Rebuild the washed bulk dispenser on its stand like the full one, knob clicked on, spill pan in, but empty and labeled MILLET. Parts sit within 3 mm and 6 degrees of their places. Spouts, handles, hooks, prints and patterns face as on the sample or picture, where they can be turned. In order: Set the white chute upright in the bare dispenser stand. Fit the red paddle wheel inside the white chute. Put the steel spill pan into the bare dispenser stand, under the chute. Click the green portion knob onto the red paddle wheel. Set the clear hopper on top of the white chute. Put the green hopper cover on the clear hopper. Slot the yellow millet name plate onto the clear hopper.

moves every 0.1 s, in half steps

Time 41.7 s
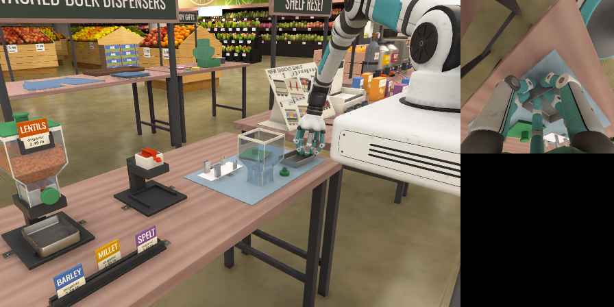C521 R572612549486598487427481434019t500484647i521493647m511515647r489515647l479493647e588482482

Rt500509499m497496500r503496500
Rt500511497m497496500r503496500
Rt500509497m497496500r503496500
Rm497496500r503496500
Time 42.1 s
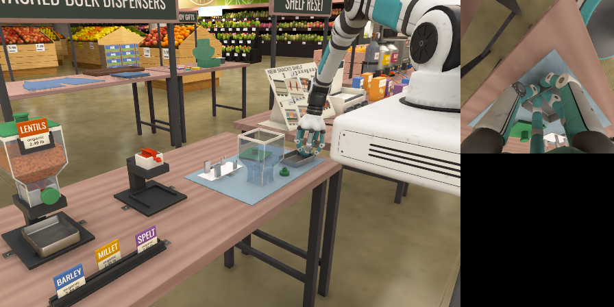C521 R572612549486598487427481434006t500495645i521493647m508512648r492512647l479493647e588482482

Rt500504498m497496499r503496499
Rt500505497m497496499r503495499
Rt500506496m496495498
Rm496495498r503495499
Rt500507497r504494498
R501498498499500502500m497495498
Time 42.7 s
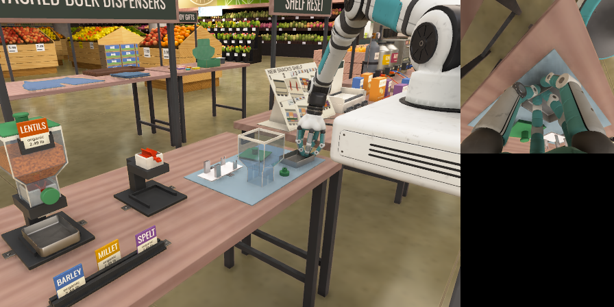C521 R572612549485598487427481434003t500496645i521493647m507510649r493510649l479493647e588482482

R501494498495500506500
R503490499487500514500
R504484502482500520500
R505480502478500525500
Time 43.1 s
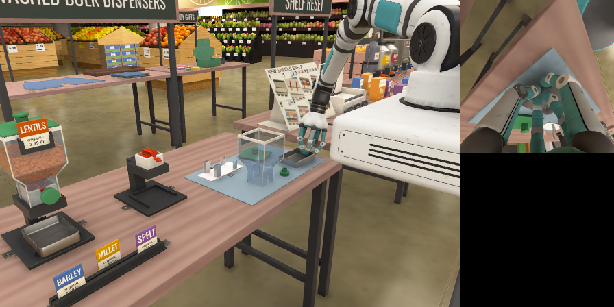C521 R572609550475594477430466437003t500496645i521493647m507511650r493511650l479493647e591486483

R504474502478500525500
R500466500481502522500
R483446494491506509500t500501497
R463430490502510495500t500500497
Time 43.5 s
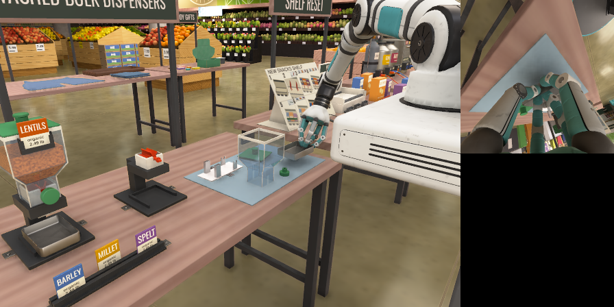C521 R570601549464588469433453443004t500496644i521492647m507511650r493511650l479492647e595491484

R439420483510516483500t500500497
R427422478514520478500
R422424478517522477500t500502499i500503500l500502500
R422426478517524477500r503495497
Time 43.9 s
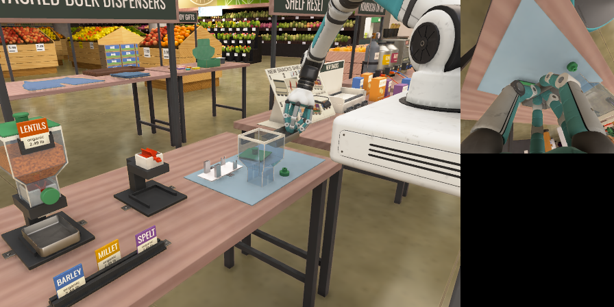C521 R555585546475596484418471451003t500496642i521491647m507510650r493510650l479491647e585467476

R421428475518526480500
R420432468519526482500
R420440459520526485500
R421446451520528489500
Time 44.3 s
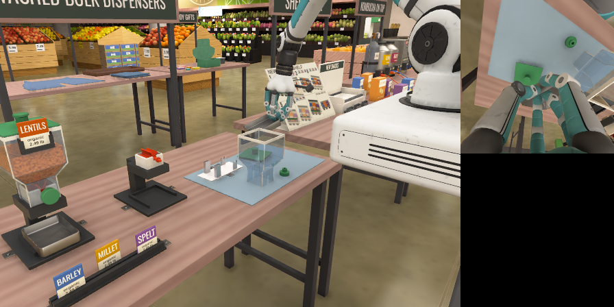C521 R537572539487599503407489465003t500496643i521492647m507510650r493510649l479491647e574450462

R423454443520530494500
R424460435521530497500
R427468429522530501500
R429474424523530504500
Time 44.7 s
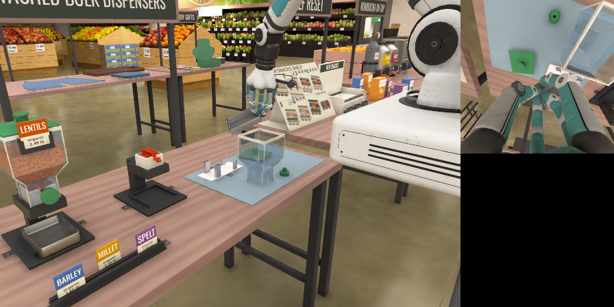C521 R521564526491597521401495485003t500496643i521492647m507510650r493510649l479491647e567438447

R436484423521526507500
R444490426517524510500
R451496429513524510500
R454500431510522511500
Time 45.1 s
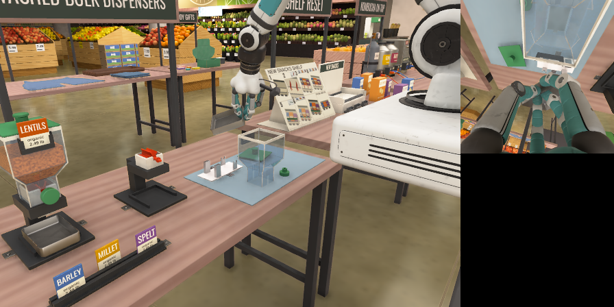C521 R508562510491593535401490502003t500496643i521492647m507510650r493510649l479491647e563432435

R456506432509520513500
R460510429509520515500
R461516425507520514500
R464520424504520515500
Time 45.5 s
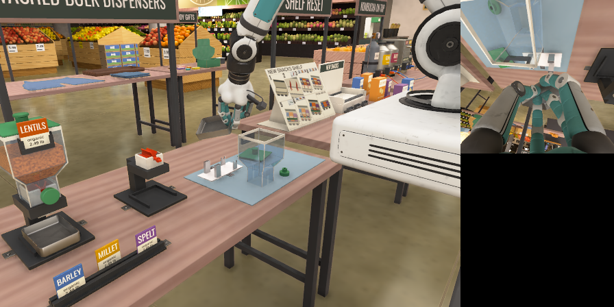C521 R499565495488590542403480515003t500496643i521492647m507510650r493510649l479491647e558431428

R465526423502518519500
R468530420500518520500
R471536419498518519500
R475540420495518520500
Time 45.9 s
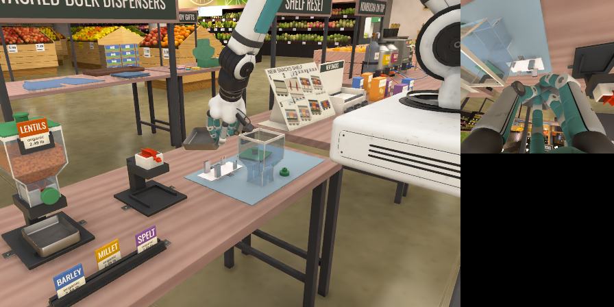C521 R491573478482588545409467527003t500496643i521492647m507510650r493510649l479491647e552432423

R476542421491516520500
R479544425491514520500
R482546424489514519500
R482548424489514519500
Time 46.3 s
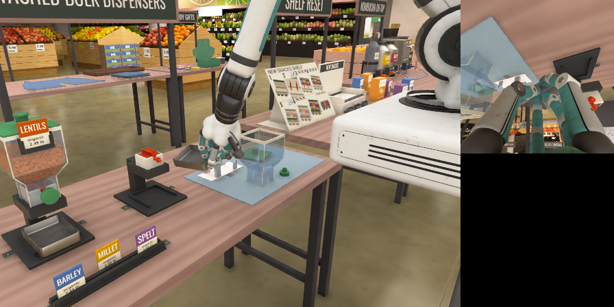C521 R486583461474588541418458539003t500496643i521492647m507510650r493510649l479491647e544436419

R482548424489514519500
R481552421486514520500
R479552420486514520500
R479552425487514518500
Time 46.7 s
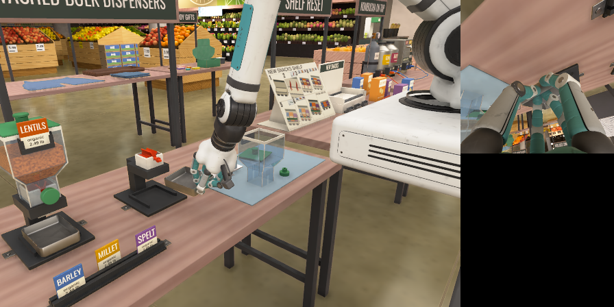C521 R481595444467587536429452551003t500496643i521492647m507510650r493510649l479491647e535443414

R478550437488512517500
R477548468491508511500
R477544498495504506500
R479534512
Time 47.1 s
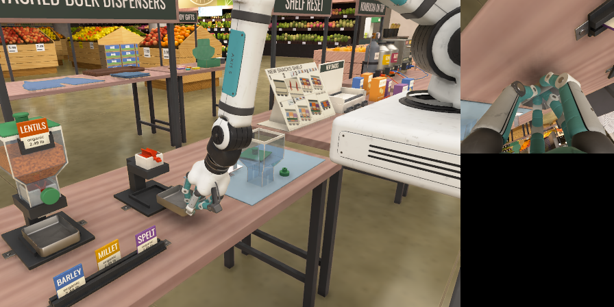C521 R475606438463587533435450557003t500496643i521492647m507510650r493510649l479491647e526452411

R485522513
R495510506
hold
hold
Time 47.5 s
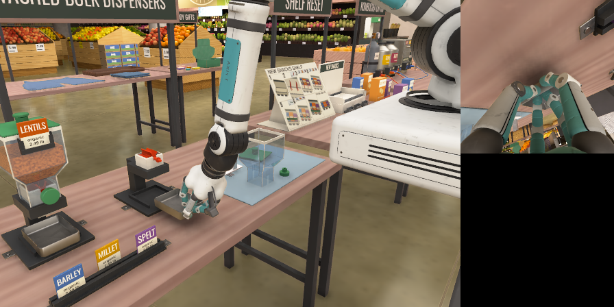C521 R474608439462587533435450557003t500496643i521492647m507510650r493510649l479491647e524456413

R502496501
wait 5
R504498502
hold
hold
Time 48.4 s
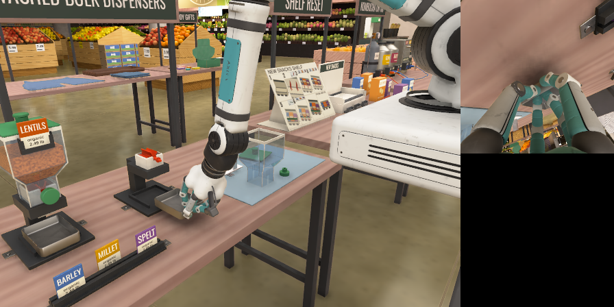C521 R474608440462587533435450557003t500496643i521492647m507510650r493510649l479491647e524456413

hold
R489502510
R474508523501500498500
R469508530
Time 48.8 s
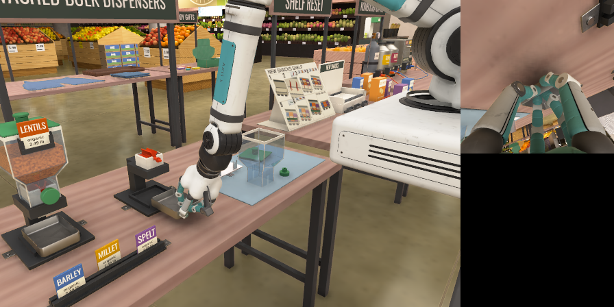C521 R470610443463587533434450557003t500496643i521492647m507510650r493510649l479491647e523457414

R468502532
R466496531
R466496531
R468498532
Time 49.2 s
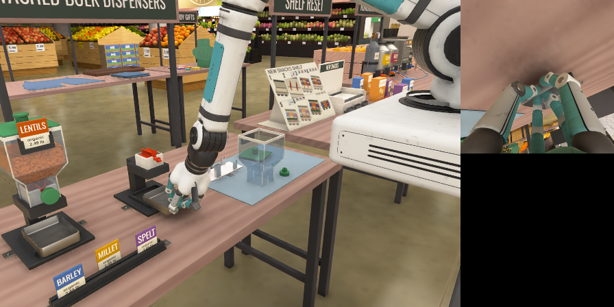C521 R462610450464587533434451557003t500496643i521491647m507510650r493510649l479491647e522460418

R468498532
R469496530
R470498528
R477498522
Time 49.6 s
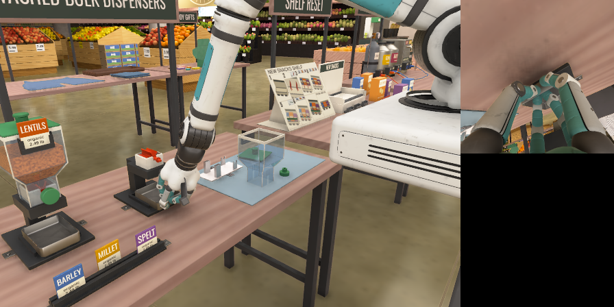C521 R455610456464587533434451557003t500496643i521491647m507510650r493510649l479491647e521464421

R484498517
R492498507
hold
hold
hold
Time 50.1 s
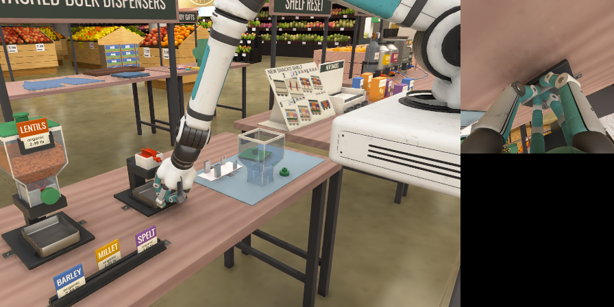C521 R453610458463587533434450557003t500496643i521491647m507510650r493510649l479491647e520465422

hold
Rt500484507i504499500m502503500r498503500l496499500
Rt500481508i505498500m503504500r497504500l495498500
Rt500482507i506498500m503504500r497504500l494498500
R502498501t500499500i503499500l497500500
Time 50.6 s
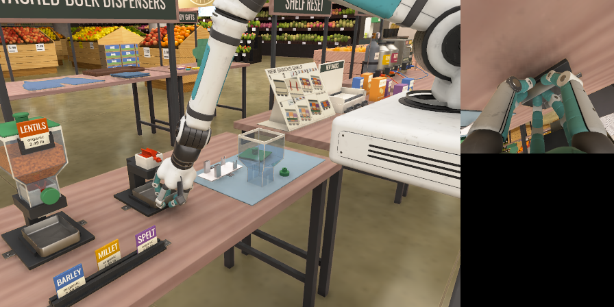C521 R453610458463587534434450557020t500479650i525490647m509513649r491513649l475490647e521465422

Rt500508497i500501500m501501499r499501499l500501500
Rt500509497m501501499r499501499l501502500
Ri499502500
Rt500502499m500500499r500500499
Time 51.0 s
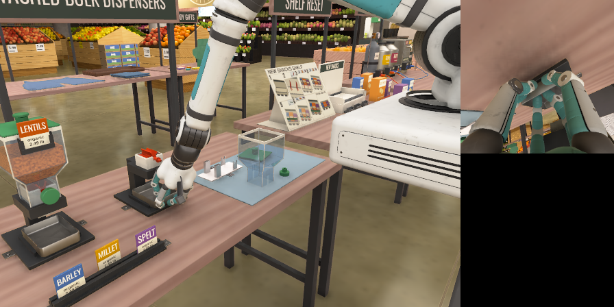C521 R453610458463587534434450557017t500487647i525491647m511515648r490515648l475491647e520465422

Rl501502499
Ri499501499
Ri498501499l501501500
Ri498502499l501501500
R504494500t500494500i493503500m501501499r499501499l508503500
R509474495t500491500i496502500m503504499r497504499l505503500
R517452488t500488500i500501500m505506499r495506499l501501500
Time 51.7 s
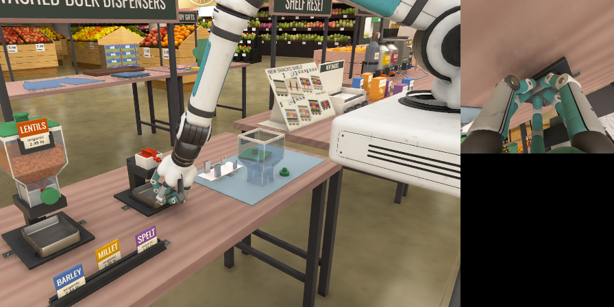C521 R454607457463587534434450557023t500481647i520493647m511516646r489516646l480494647e521463421

R530440476t500492500i503499500l497499500
R541438473499502502500l496499500
R543430487496512505500i502499500l497499500
R543420506493522506500
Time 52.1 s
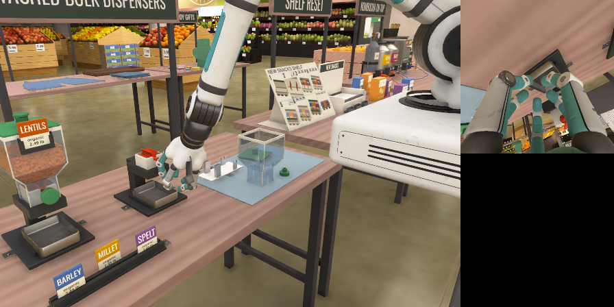C521 R462593453463586534439450561034t500475647i523492647m515520646r485520646l476492647e529450418

R541414525491528509500
R537412534491532511500
R535410538490534513500
R535410538490534513500
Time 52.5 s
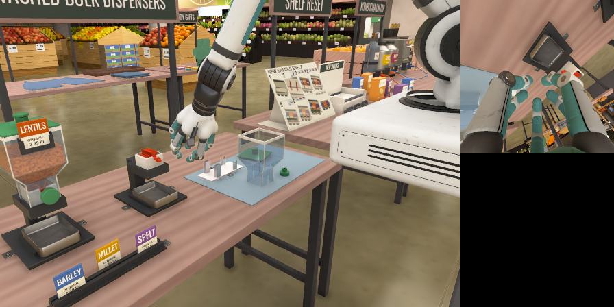C521 R469573461464586536460450577034t500475647i524492646m515520646r485520646l476492647e543436417

R536412541491532511500
R536416541491532511500
R540422542490534513500
R546428545490534513500
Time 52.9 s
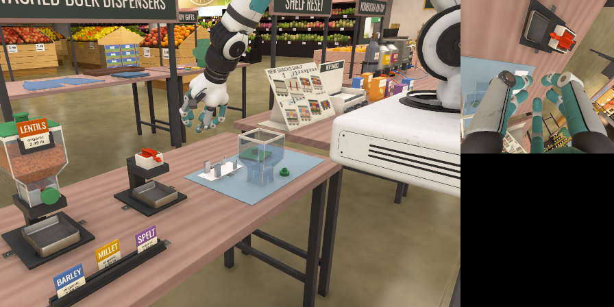C521 R477556470465585539485454587034t500475647i524492646m515520646r485520646l476492647e558427415

R550436549488534512500
R553442553487534514500
R558450555487532514500
R562456557488532512500
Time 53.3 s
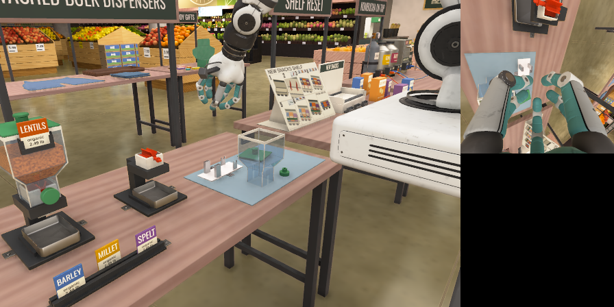C521 R489544481466585539511462592034t500475647i524492646m515520646r485520646l476492647e570422414

R567462561488532512500
R569468562487532514500
R573474566487534514500
R577480568488534512500
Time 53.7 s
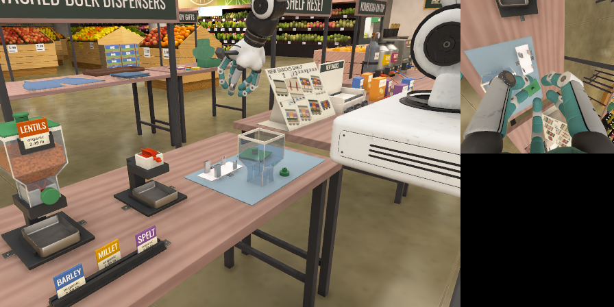C521 R502539493466586539533472590034t500475647i524492646m515520646r485520646l476492647e578419414

R580488570488532512500
R580492570487532514500
R578498564485532513500
R575504558486532511500
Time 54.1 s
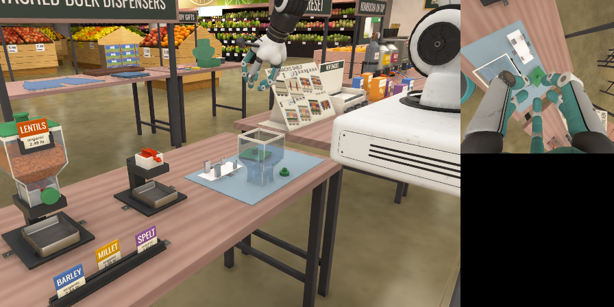C521 R520537509467587537558487580034t500475647i524492646m515520646r485520646l476492647e582419417

R571514552484530510500
R565520545483530512500
R559528535482530511500
R554536527481530509500
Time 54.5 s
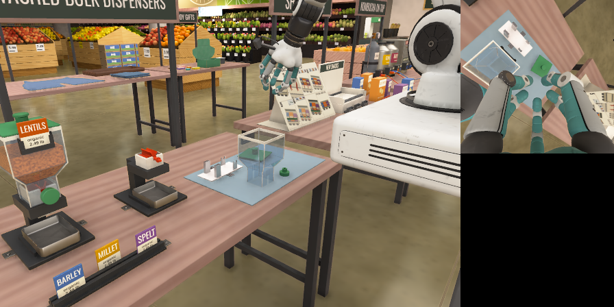C521 R534543518468589533575503566034t500475647i524492646m515520646r485520646l476492647e584421424

R547544522481530509500
R543552513481530509500
R538562504479528508500
R532568497477528507500
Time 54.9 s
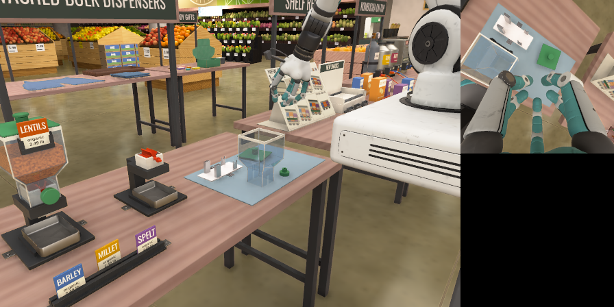C521 R542555520468591525587517546034t500475647i524492646m515520646r485520646l476492647e584425434

R525576487475528506500
R520582480476526504500
R517586477476526504500
R516588474476526504500
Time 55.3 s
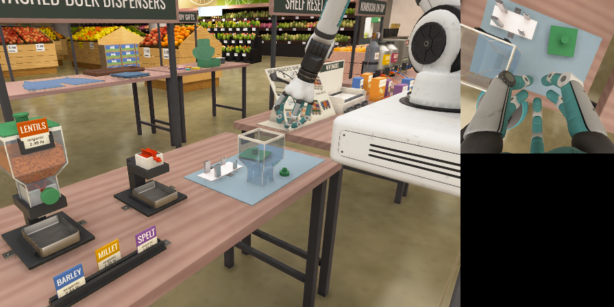C521 R546574516469594514593527523034t500475647i524492646m515520646r485520646l476492647e582433446

R516588474475526502500
R516588474475526502500
R512586479478522501500
R506580483482518501500
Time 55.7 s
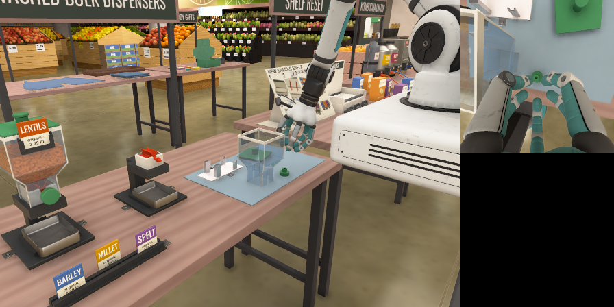C521 R549593511469595503595531502034t500475647i524492646m515520646r485520646l476492647e580443459

R497568488489512500500
R493556492
R491542496500502500500
R492528499
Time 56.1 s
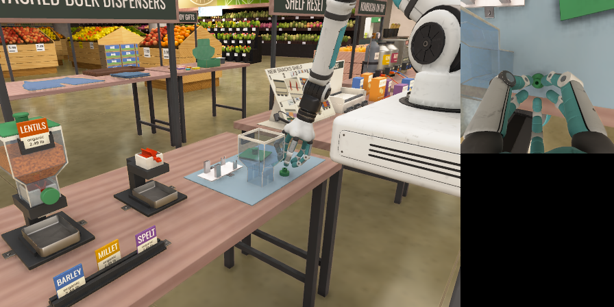C521 R547605510469595501595531496034t500475647i524492646m515520646r485520646l476492647e578453466

R495512498
R498502499
hold
hold
Rt500488500i494502500l506502500
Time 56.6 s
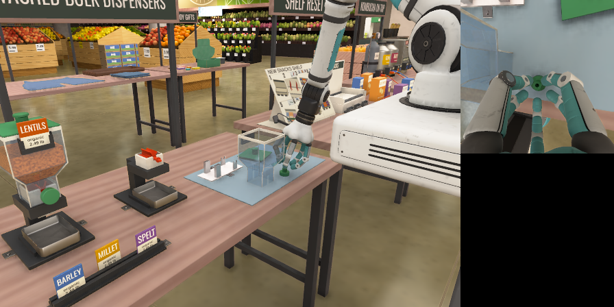C521 R547606510469595501595531496034t500475647i524492646m515520646r485520646l476492647e577454467

hold
Rt500487500l506502500
Rt500491500i497501500
hold
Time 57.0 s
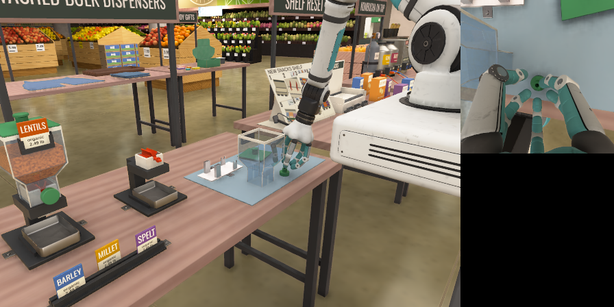C521 R547606510469595501595531496044t500459647i518494647m515520646r485520646l482494647e577454467

Rt500498500
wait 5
R502500496
hold
hold
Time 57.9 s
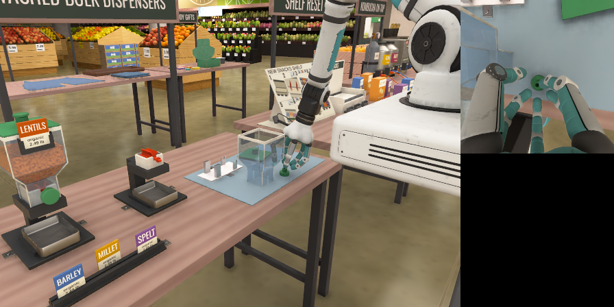C521 R547606510469595501595531496046t500457647i517494647m515520646r485520646l483494647e577454467

hold
R499512497
R499526497
R501528498
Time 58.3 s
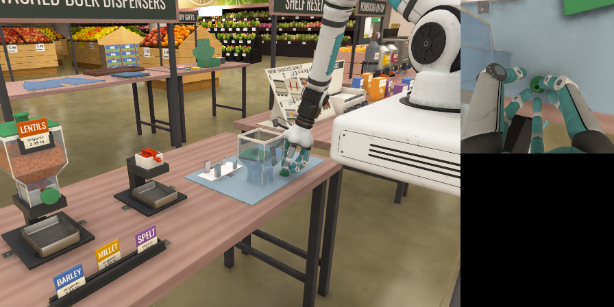C521 R546610510469595501595531496046t500457647i517494647m515520646r485520646l483494647e576456468

R501520498
R501510498
R501502498
Rl501500499
hold
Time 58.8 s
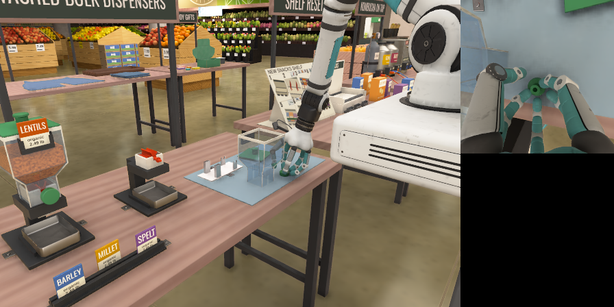C521 R546612510469595501595531496046t500457647i518494647m515520646r485520646l482494647e576458470

hold
R501498498
R501496498
R501494498
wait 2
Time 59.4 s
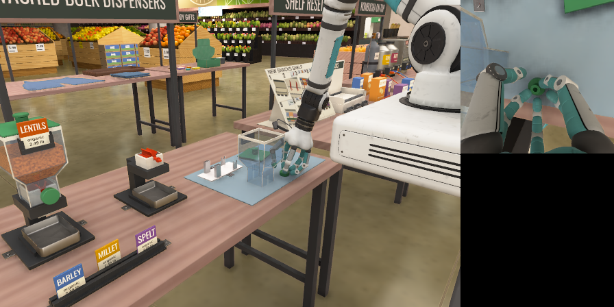C521 R546611510469595501595531496046t500457647i518494647m515520646r485520646l483494646e576458469

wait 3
Ri498501500l504502500
Ri496501500
Ri496501500l504502500
Ri496501500l504501500
Ri496501500
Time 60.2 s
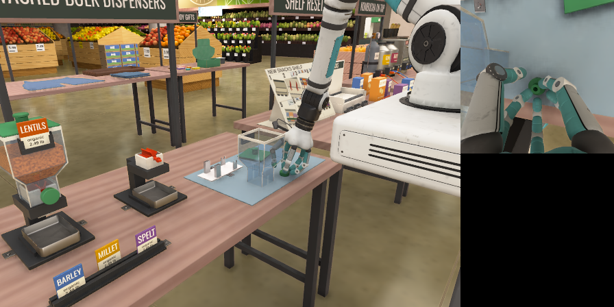C521 R546611510469595501595531496046t500457647i516495648m515520646r485520646l485495648e576458469

hold
Ri496501500l504501500
Rl504500500
Ri495501499
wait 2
R510500502
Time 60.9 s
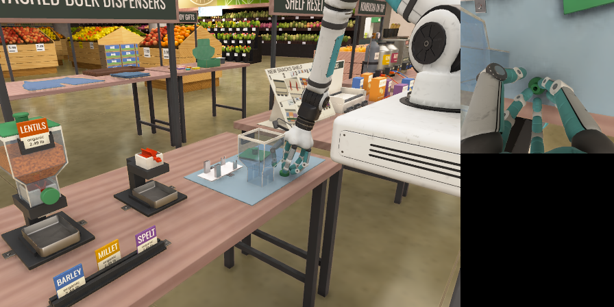C521 R547610510469595501595531496046t500457647i515495650m515520646r485520646l485495649e576458469

R520498505
R524500509500498496500l505502498
R523504508500498489500l506502498
R514504504500500480500l506503497
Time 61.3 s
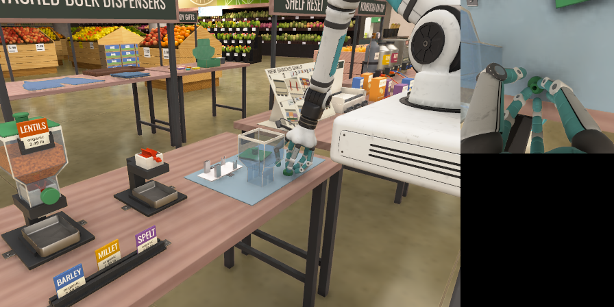C521 R551610511473596501596527497046t500457647i514495650m515520646r485520646l485494650e578458469

R503504499499500473500
R494504499500500471500
R495504498501500470500
R496504498499500469500
